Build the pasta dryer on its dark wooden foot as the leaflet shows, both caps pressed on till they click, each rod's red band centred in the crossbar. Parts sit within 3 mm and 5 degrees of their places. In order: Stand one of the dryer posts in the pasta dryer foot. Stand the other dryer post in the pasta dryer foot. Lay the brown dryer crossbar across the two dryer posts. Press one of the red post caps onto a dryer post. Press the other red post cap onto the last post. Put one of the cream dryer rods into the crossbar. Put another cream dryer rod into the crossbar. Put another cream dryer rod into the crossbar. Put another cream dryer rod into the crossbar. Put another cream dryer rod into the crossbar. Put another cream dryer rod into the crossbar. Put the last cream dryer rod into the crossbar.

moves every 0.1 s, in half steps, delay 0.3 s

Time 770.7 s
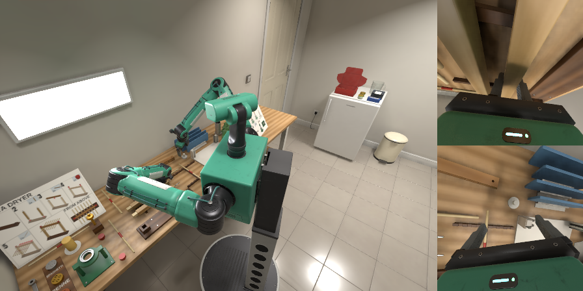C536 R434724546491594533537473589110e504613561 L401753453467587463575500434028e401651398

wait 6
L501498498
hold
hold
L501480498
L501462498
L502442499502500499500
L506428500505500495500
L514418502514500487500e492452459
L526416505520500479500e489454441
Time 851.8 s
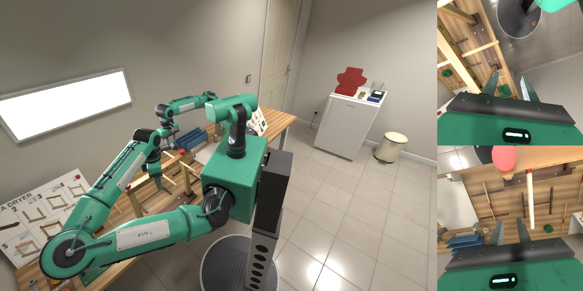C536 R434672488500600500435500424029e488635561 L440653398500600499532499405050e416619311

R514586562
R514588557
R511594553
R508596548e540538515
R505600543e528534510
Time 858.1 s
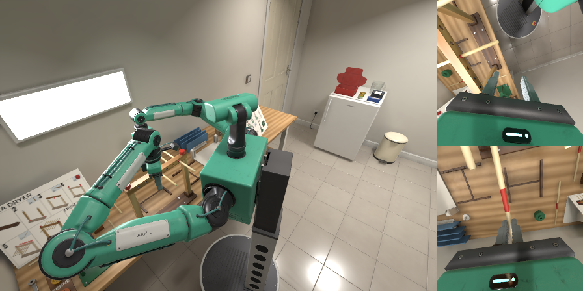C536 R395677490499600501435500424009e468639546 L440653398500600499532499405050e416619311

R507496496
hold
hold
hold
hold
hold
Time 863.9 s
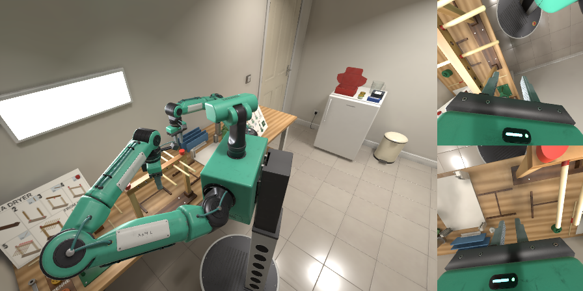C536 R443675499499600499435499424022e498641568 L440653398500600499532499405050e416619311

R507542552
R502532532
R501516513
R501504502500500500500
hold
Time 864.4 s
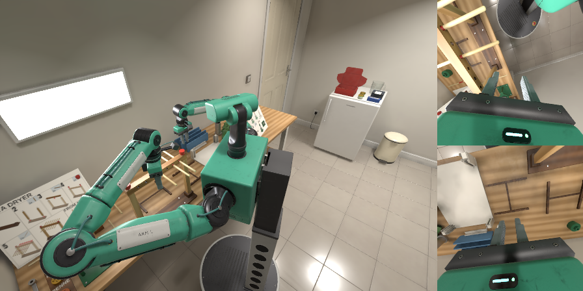C536 R447686517500600500435500424022e516649575 L440653398500600499532499405050e416619311

hold
R502498499
hold
hold
R501498496
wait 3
B500500499
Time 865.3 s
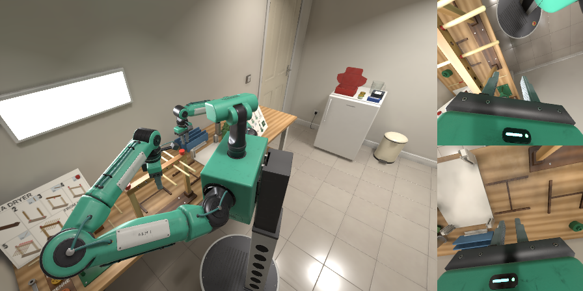C536 R447688518500600500435500424022e517650575 L440653398500600499532499405050e416619311

B498504494
B494511483
B490519470
B486526458
B483532447
B480539436
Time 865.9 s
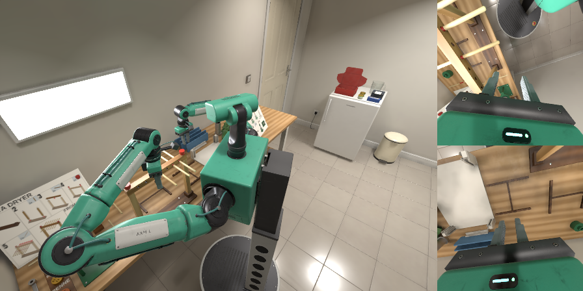C536 R449688518500600500433500426022e521650573 L440653399500600499530499405050e414619311

B479543430
B477547424
B476549421
B476549420
B476549420
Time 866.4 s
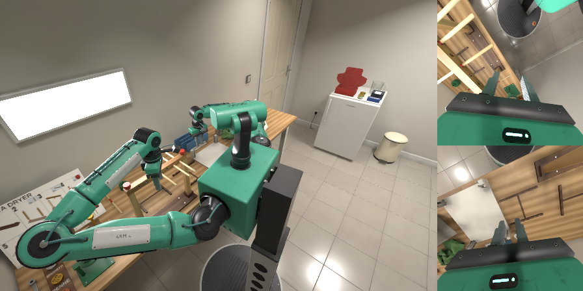C536 R473688513500600500419500441022e555650553 L440653397500600499511499401050e398619317

B477546425
B478544429
B481538438
B484533447
B487525458
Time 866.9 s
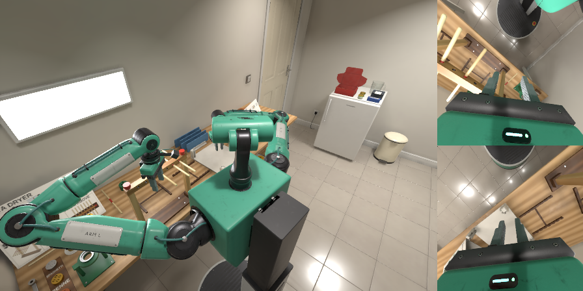C536 R506688495500600500405500468022e599650505 L440653395500600499480499402050e373619334

B490518470
B494510483
hold
hold
hold
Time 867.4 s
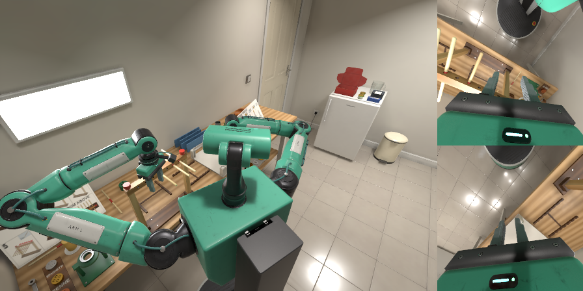C536 R520688483500600500401500483022e611650483 L439653395500600499465499406050e365619343

hold
hold
hold
hold
hold
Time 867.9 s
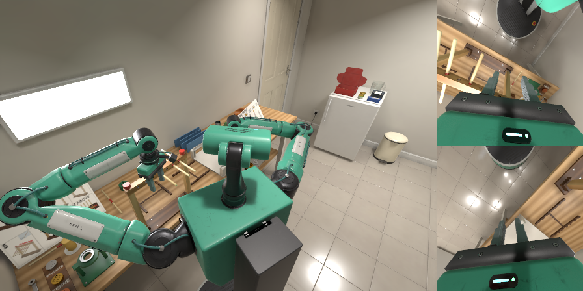C536 R521688483500600500401500484022e612650481 L439653395500600499464499407050e365619343

L491498512502504501500
L476498527504506501495
L455502546504510501500
L436510560504512501497
L424520567506512502500
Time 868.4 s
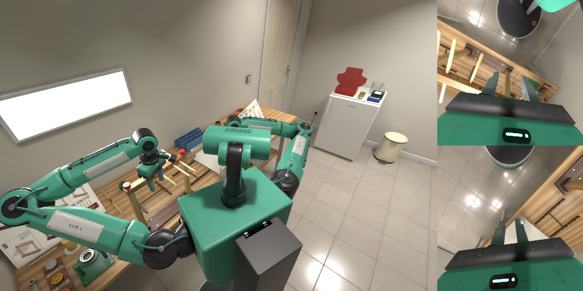C536 R521688483500600500401500484022e612650481 L439653396500600500463500407050e365619343

L418530567506512502497
L417538561506512502500e488540493
L418544557504510501497e489536493
L420548553504510501500e491536495
L418554550504510501500e491538495
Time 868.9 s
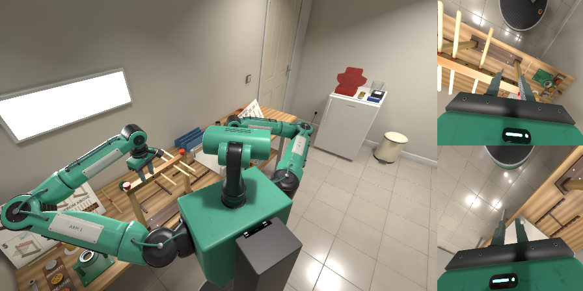C536 R521688483500600500401500484022e612650481 L422657411499600503454503411039e362628344

L419560547503508503500e492536498
L420564545501508502496e493534502
L423564539501506502500
L422568537502506501500
L422572535502506501500
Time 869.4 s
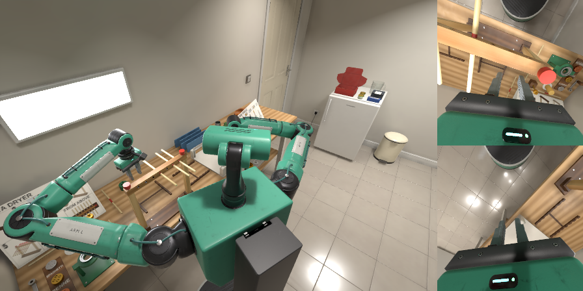C536 R521688483500600500401500484022e612650481 L401671426499600506447504415036e359638342

L423574533499506502500
L428574530499506502500
L428576530500506500497e500526516
L429580526500504500500e501526521
L429580524499504502500e501528525
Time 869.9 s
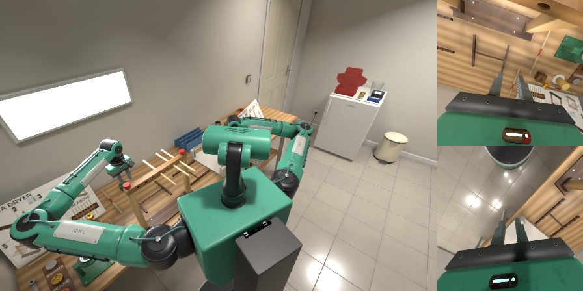C536 R521688483500600500401500484022e612650481 L378691437499600505442503419032e358648343

L432582523499504502500e503526528
L434584522499504502500
L435586520500504500500
L437588518498504499500
L440590517498504501500
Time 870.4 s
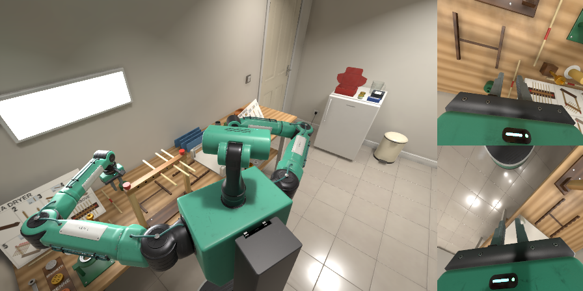C536 R521688483500600500401500484022e612650481 L360713443500600503438502421029e358655348

L444590514499504502500
L454582510499504502500e512534540
L465570507500504500500e512528534
L478554504
L489538501499502502500
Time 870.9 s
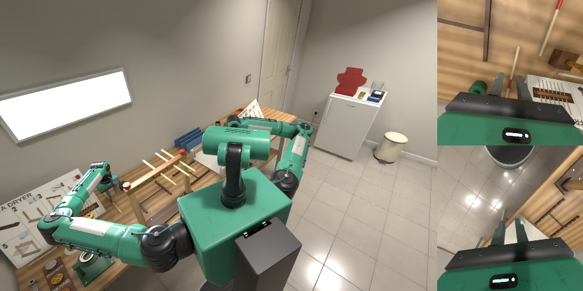C536 R521688483500600500401500484022e612650481 L345734448500600501436501423029e360663355

L496516501
hold
L502500499
hold
hold
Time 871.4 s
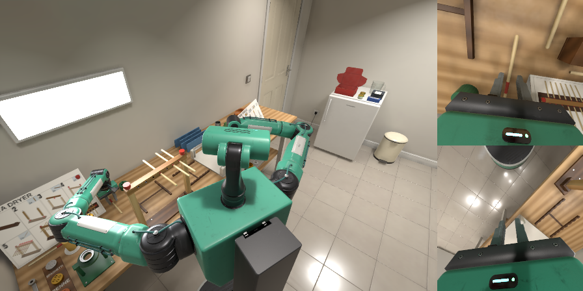C536 R521688483500600500401500484022e612650481 L339747449500600500434500425029e361668360

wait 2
L502510499
L501520498
L501528498
L501528498
L501526498
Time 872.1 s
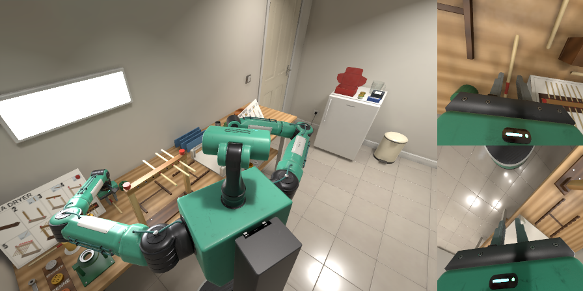C536 R521688483500600500401500484022e612650481 L340748449499600500434500425029e362668360

L501522498
L501512498
hold
hold
L502498499502500499471
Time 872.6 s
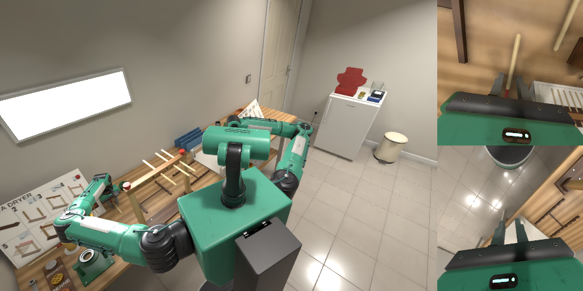C536 R521688483500600500401500484022e612650481 L340756449500600500434500425029e363673362

hold
L501498496500500500500
hold
hold
L502498499
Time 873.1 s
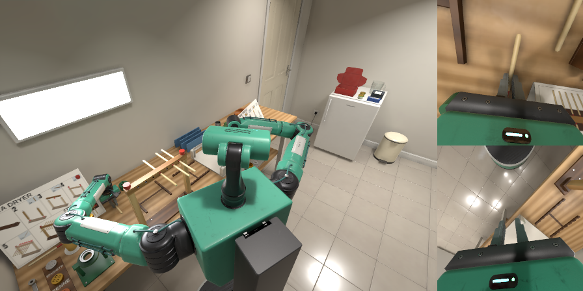C536 R521688483500600500401500484022e612650481 L340756449500600501434501425009e362673361

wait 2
L501478498
L501458498500504500500
L501434498502514501500e494468492
L503424497501526502500
L503426497501536504500
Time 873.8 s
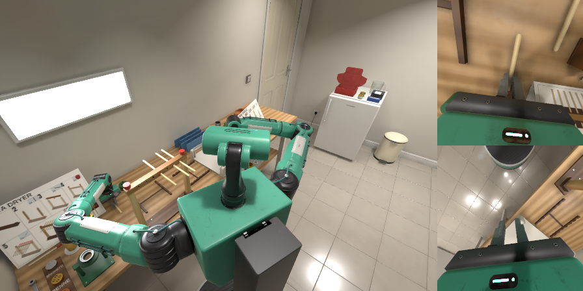C536 R521688483500600500401500484022e612650481 L340754449500600500434500425009e362672361

L503442497501538504500
L503454497503540505500
L505460497502540507500
L505466497502540507500
L506470500502540507500
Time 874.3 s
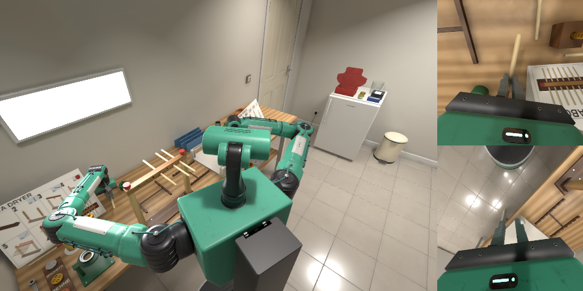C536 R521688483500600500401500484022e612650481 L340737448497600502416499445009e360664357

L506474500502538507500e499484498
L506476500502538509500
L508478502500540508500
L510480503500540508500
L511478505500540506500
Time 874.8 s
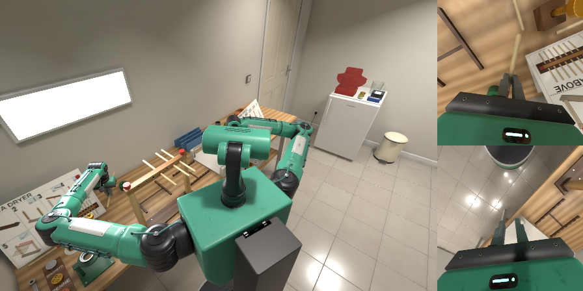C536 R521688483500600500401500484022e612649481 L341729449492599507402493482009e359659353

L512480503500538508500
L513480506498538508500
L513478506498538508500
L514478508496540507500
L514480508496540507500e501488511
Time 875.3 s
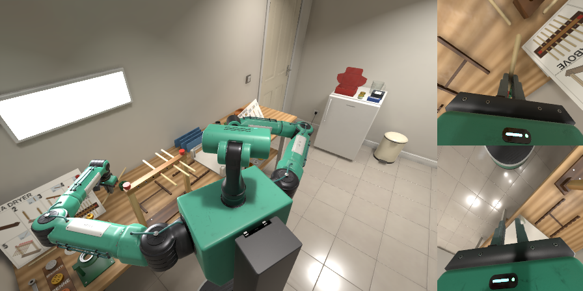C536 R521688483500600500401500484022e613649481 L343725450488599510402486514009e359658351

L516480509496540507500e504488509
L518478509496540507500e503490513
L520478512497538505500e504490518
L517476513497538505500
L520476512495540505500
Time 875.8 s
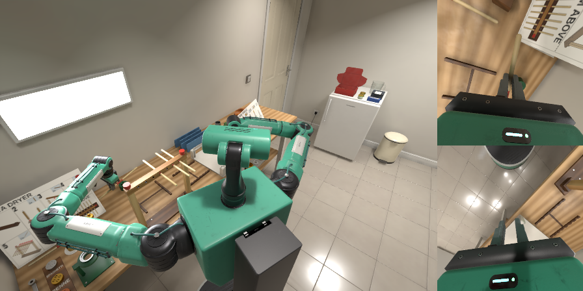C536 R521688483500600500401500484022e612649481 L347720452485598511415481548009e359656352

L521474514494538507500
L523476514494538507500
L523476516495540505500
L524472517493540504500
L524470517493540504500
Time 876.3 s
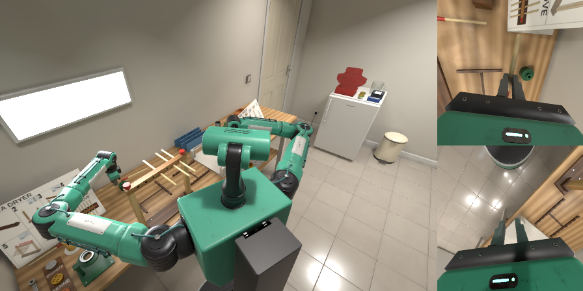C536 R521688483500600500401500484022e612650481 L352714456484598512440480578009e360653356

L526470519493538504500
L528470520493538502500e510482532
L530468520493540502500
L530466520493540502500
L531466523492540500500
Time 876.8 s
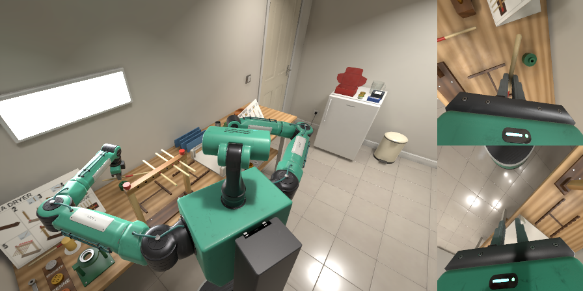C536 R521688483500600500401500484022e612650481 L358707461484598511469484594009e361651360

L533464523492538500500
L535462524492538500500
L537460524492538500500
L538456527492540498500e522478543
L538456527493538496500
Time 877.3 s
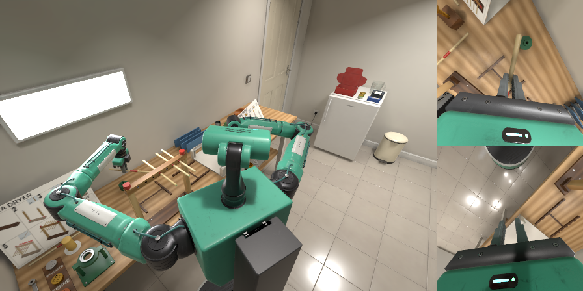C536 R521688483500600500401500484022e612650481 L366699467487599509504491600009e364646367

L542454528493538496500
L545454527493538496500
L547450527491538494500
L547450525491536494500
L546454521493532494500
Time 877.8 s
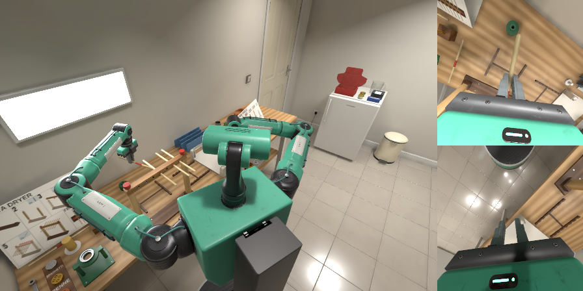C536 R521688483500600500401500484022e612650481 L376688475492600506539498592009e369641377

L542460513495526495500e527482536
L538470504497518495500e520486526
L530480496497510495500e513490514
L518490494499506498500
L507494496
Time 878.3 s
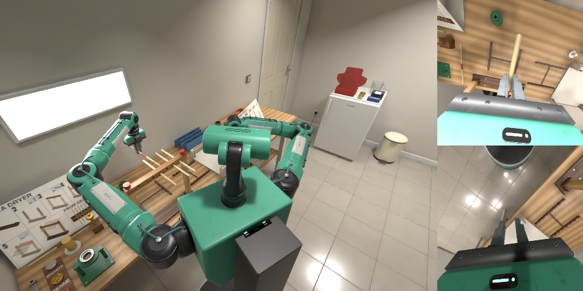C536 R521688483500600500401500484022e612650481 L388677481498600501563501577009e376636387

hold
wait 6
L497498495
hold
hold
hold
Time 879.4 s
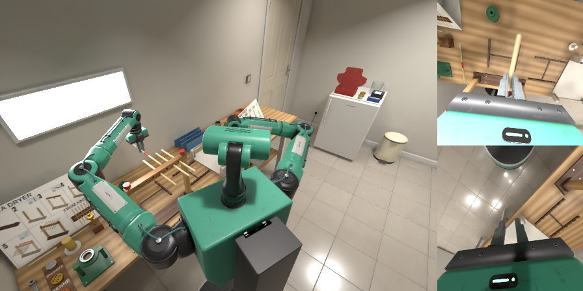C536 R521688483500600500401500484022e612650481 L391675480500600500566500575009e377635389

L506498491500500500507
L512498485
L515498483
L515498483
L517498482500500500507
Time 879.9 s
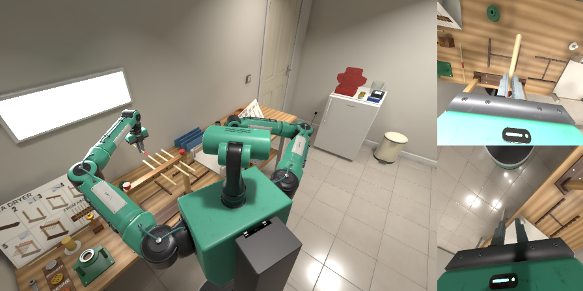C536 R521688483500600500401500484022e612650481 L392675479500600500566501575009e376635387

L520498480
L522498479
L525498476
L528498472
L534498468
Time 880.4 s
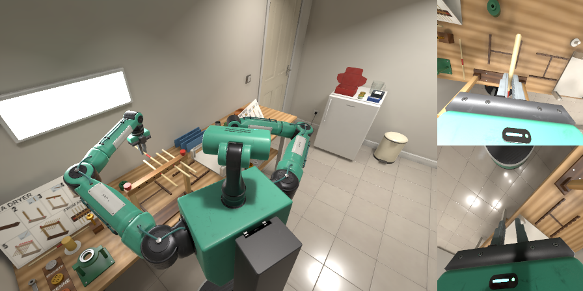C536 R521688483500600500401500484022e612650481 L396675476499600500566501575009e375635385

L539498463e492498485
L544500458e492494483
L549500455
L549500455
L549496457
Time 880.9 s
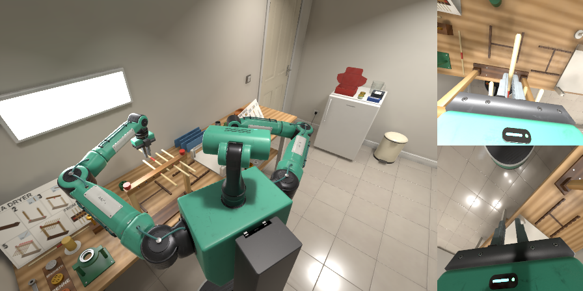C536 R521688483500600500401500484022e612650481 L406675467499600500566500575009e372634380

L547498457
L544498460
L538498465e498494493
L528498472
L520498480
